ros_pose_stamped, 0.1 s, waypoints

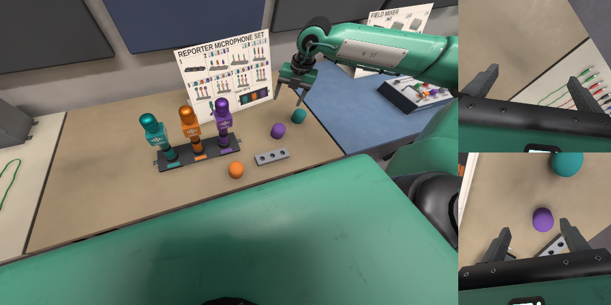R 504 -376 161, 0 1 -100, -65 -76 -1, 78. L 448 459 297, -1 0 -100, -60 80 1, 110. Base. Camera 118 -20 566, 48 -15 -86, -30 -95 0
right_pose: {position: {x: 0.5041, y: -0.3763, z: 0.1613}, orientation: {x: -0.938, y: 0.348, z: 0.000, w: 0.004}}
right_gripper: {position: 0.0778}
left_pose: {position: {x: 0.4478, y: 0.4589, z: 0.2969}, orientation: {x: 0.319, y: -0.948, z: -0.003, w: 0.005}}
left_gripper: {position: 0.1100}
base: {forward: 0.0000, left: 0.0000, turn_left: 0.000}

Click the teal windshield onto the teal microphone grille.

right_pose: {position: {x: 0.5126, y: -0.4385, z: 0.1182}, orientation: {x: -0.940, y: 0.340, z: 0.001, w: 0.005}}
left_pose: {position: {x: 0.4476, y: 0.4594, z: 0.2967}, orientation: {x: 0.317, y: -0.949, z: 0.001, w: 0.004}}
base: {forward: 0.0001, left: -0.0001, turn_left: 0.000}
